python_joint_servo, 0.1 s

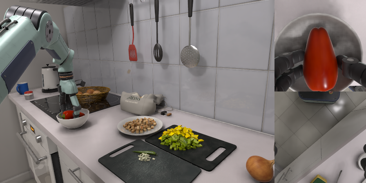R joints -31 33 8 86 -47 89 -71, 530 35 239, 0 0 -100, 0 100 0, 152, tips 0 -92 177, 15 90 178, -15 90 178. L joints 88 34 -17 60 -9 80 11, -15 907 65, 0 0 -100, 73 -68 -1, 52, tips 0 38 176, 15 -35 178, -15 -38 178. Torso joints 535. Camera 373 46 389, -8 97 -25, 100 6 -6
right.servo_j([-0.538, 0.582, 0.134, 1.494, -0.820, 1.559, -1.235])
right.gripper.move(0.152)
right.move_thumb(0.000, -0.092, 0.177)
right.move_index(0.015, 0.090, 0.178)
right.move_middle(-0.015, 0.090, 0.178)
left.servo_j([1.532, 0.588, -0.301, 1.045, -0.157, 1.402, 0.184])
left.gripper.move(0.052)
left.move_thumb(0.000, 0.038, 0.176)
left.move_index(0.015, -0.035, 0.178)
left.move_middle(-0.015, -0.038, 0.178)
torso.move(0.535)

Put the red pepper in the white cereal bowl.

left.servo_j([1.533, 0.591, -0.301, 1.046, -0.154, 1.396, 0.186])
left.gripper.move(0.037)
left.move_thumb(0.000, 0.029, 0.175)
left.move_index(0.015, -0.029, 0.177)
left.move_middle(-0.015, -0.030, 0.177)
